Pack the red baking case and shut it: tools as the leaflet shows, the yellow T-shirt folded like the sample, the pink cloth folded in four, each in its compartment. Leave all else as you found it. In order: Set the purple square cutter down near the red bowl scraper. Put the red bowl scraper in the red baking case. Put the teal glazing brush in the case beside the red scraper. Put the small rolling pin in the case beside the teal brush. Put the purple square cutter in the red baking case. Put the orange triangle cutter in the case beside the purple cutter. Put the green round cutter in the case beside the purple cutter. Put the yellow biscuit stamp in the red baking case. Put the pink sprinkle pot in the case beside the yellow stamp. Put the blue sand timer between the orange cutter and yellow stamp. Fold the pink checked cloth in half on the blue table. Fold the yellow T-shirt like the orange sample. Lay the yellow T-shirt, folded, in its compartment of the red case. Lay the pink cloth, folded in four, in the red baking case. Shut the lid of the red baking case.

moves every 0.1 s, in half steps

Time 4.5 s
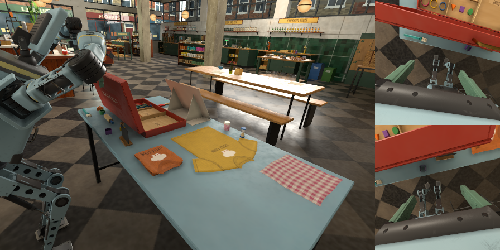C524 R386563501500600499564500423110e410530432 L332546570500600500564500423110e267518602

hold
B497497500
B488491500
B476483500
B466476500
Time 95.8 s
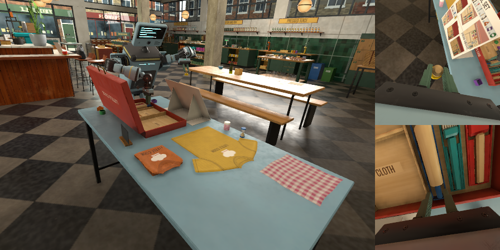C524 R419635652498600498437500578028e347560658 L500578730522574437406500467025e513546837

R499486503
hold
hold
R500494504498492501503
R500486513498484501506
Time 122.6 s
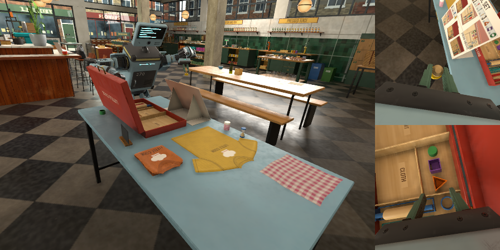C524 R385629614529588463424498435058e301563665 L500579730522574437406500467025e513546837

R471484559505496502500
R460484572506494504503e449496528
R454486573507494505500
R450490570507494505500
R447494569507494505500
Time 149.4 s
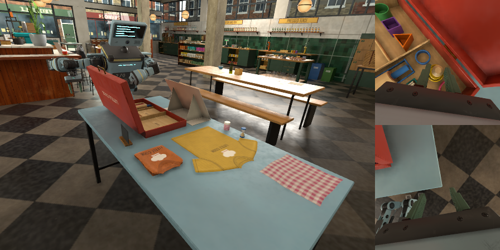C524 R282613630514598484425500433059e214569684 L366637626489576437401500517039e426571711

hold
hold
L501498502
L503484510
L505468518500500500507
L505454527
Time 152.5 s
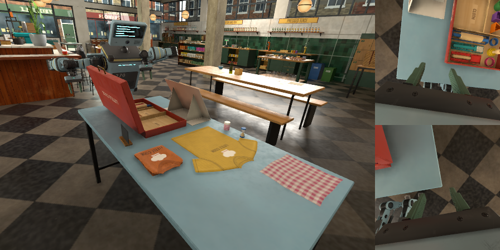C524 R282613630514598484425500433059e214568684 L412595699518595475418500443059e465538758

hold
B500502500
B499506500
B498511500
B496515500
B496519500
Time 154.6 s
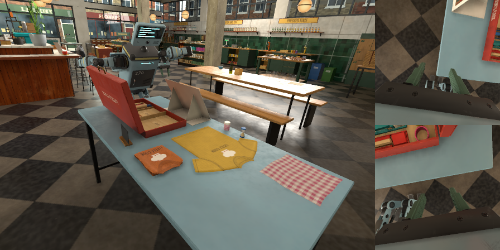C524 R320613676514598484426500433059e252568730 L450595745518595475418500443059e502538804

B495525500
B495522500
B496518500
B497514500
B498510500
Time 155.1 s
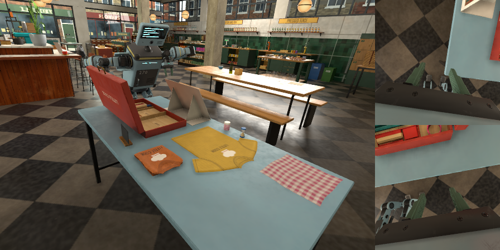C524 R327613684514598484426500433059e259568739 L457595754518595475418500443059e510538813

B499506500
hold
B500501498
B500503496
B500506493
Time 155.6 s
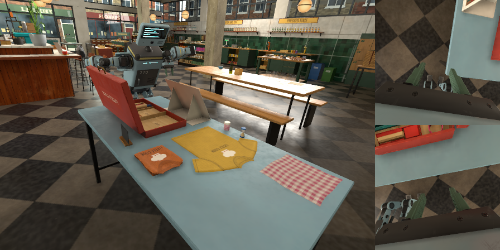C524 R328613686514598484425500434059e260568741 L458595755518595475418500443059e511538814

B500508490
B500510488
B500512486
B500514483
B500515480
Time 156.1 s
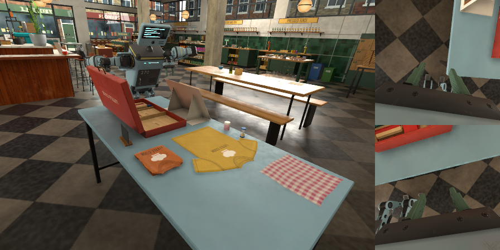C524 R326613692513598484422500438059e261568750 L459595755517595474415500447059e515538811

B500517478
B501519476
B501521474
L502500499 B501522472
B500524469
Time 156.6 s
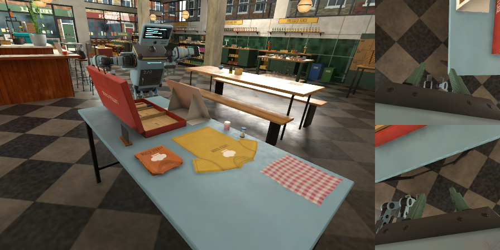C524 R323613704511598482416500445059e263568768 L462595753514595473410500456059e522538804

B500526467
B501527465
B501529464
B501530462
B501531461
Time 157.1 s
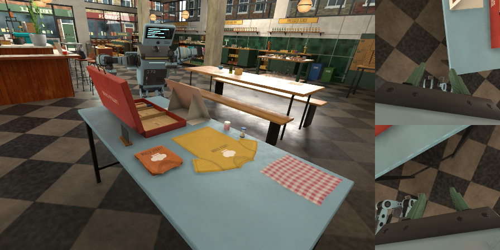C524 R321613720509598481410500456059e270568793 L464595752511595471406500467059e532538793

B502533459
B502534457
B501535456
B501536455
B502536453
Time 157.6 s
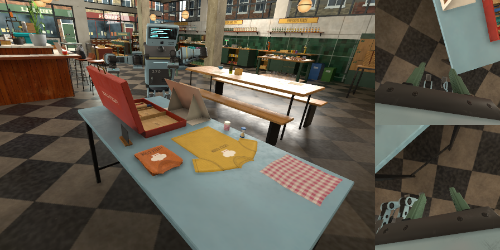C524 R321613743506598480404500473059e283568822 L468595748505595470401500484059e541538778

B502537452
B502538452
B502539451
B501539450
B501539450
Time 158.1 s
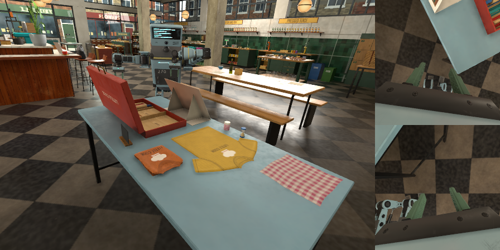C524 R325613766502598479400500491059e303569851 L471595744499595469400500503059e548538760

B502540450
B502540450
B502540449
B502540449
B502540449
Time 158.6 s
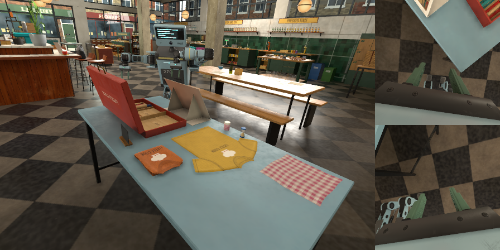C524 R335613790498598479401500511059e329569877 L473595740493595470403500522059e552538740

B502540450
B502540450
B502539450
B501538451
B501538452
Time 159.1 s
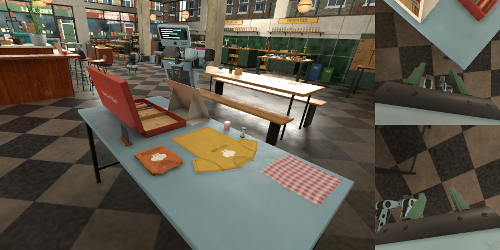C524 R348613810494598480404500529059e359569897 L475595735488595472409500541059e552538720

B502537453
B502536455
B501535456
B501534457
B501533457
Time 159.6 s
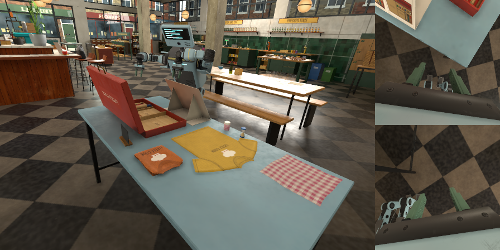C524 R362613825491598481410500544059e390569910 L475595731484595474416500554059e549538702

B501532459
B501531461
B501530463
B501528465
B501526467
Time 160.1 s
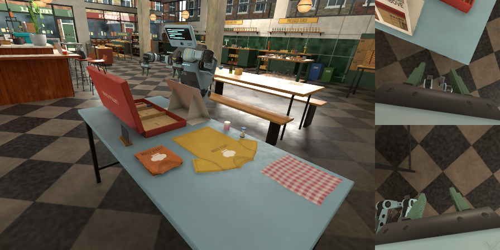C524 R379613838488598483419500558059e417569916 L475595726479595477426500567059e544538688

B501525468
B501523470
B501521473
B500520475
B500518477
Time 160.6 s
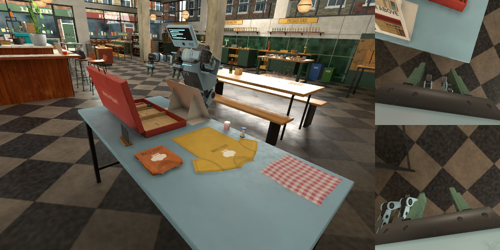C524 R390613844486598484425500566059e438568919 L474595723477595479433500575059e538538678

B500516480
B500514482
B500513484
B500511487
B500508489
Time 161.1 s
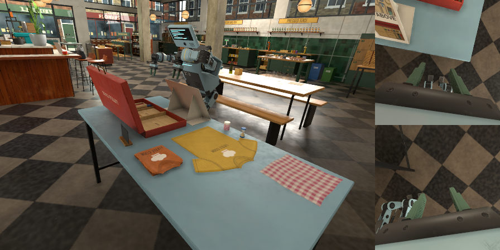C524 R399613848485598485430500572059e450568919 L474595722476595481439500579059e535538672

B500506492
B501505494
hold
hold
B499501500
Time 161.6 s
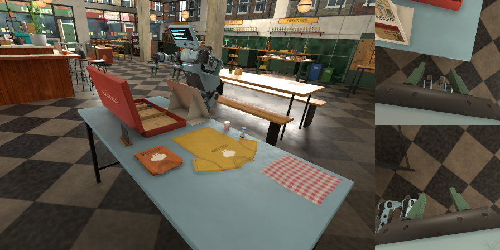C524 R401613849484598486432500573059e454568919 L473595721475595482441500581059e534538670

B499503500
B500505500
B500506500
B500508500
B500509500
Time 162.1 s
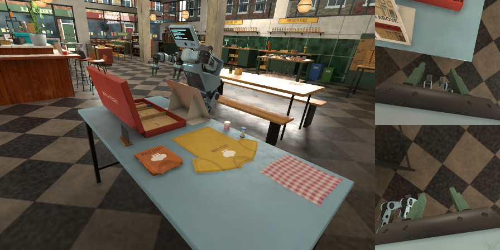C524 R403613847485598486432500573059e456568917 L475595719475595482441500581059e535538668

B500510500
B500512500
B500514500
B500515500
B500516500
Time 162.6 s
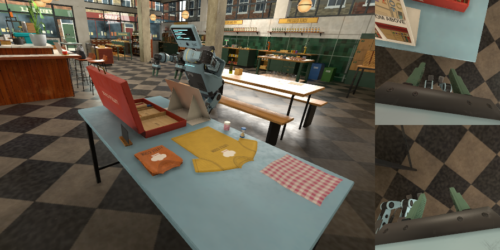C524 R407613842485598486432500573059e460568912 L480595714475595482441500581059e540538663

B500518500
B500520500
B500521500
B500522500
B500523500
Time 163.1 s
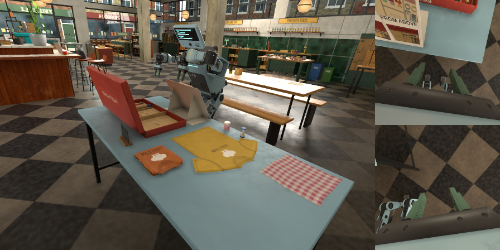C524 R414613835485598486432500573059e467568903 L486595706475595482441500581059e547538654

B500524500
B500526500
B500527500
B500528500
B500529500
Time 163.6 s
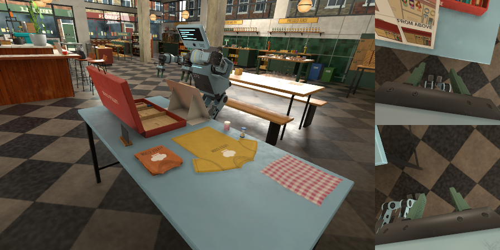C524 R423613824485598486432500573059e476568892 L495595696475595482441500581059e556538643

B500531500
B500532500
B500532500
B500533500
B500534500
